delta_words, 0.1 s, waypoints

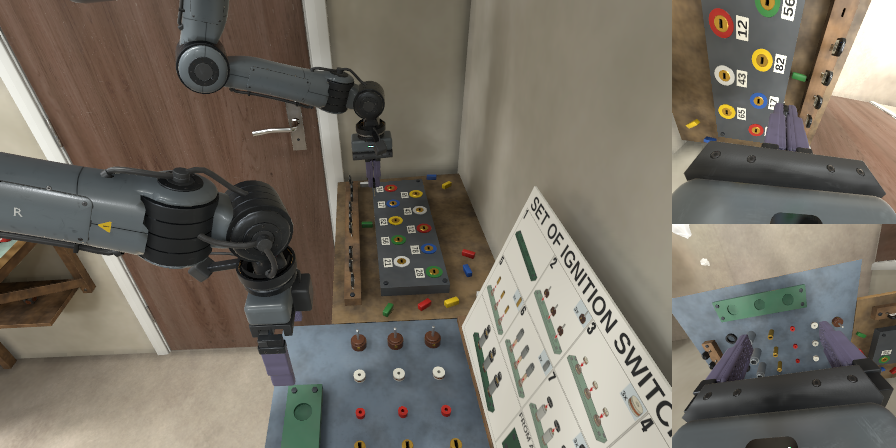R -114 467 369, 0 100 0, 2 0 100, 94. L 40 558 927, 0 100 -1, -100 0 2, 6. Base. Camera 652, -6 59 80, 99 10 0

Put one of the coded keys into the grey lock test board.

R right 0 L right 34 down 2 away 69 tipaway 1 close 5 B501500500
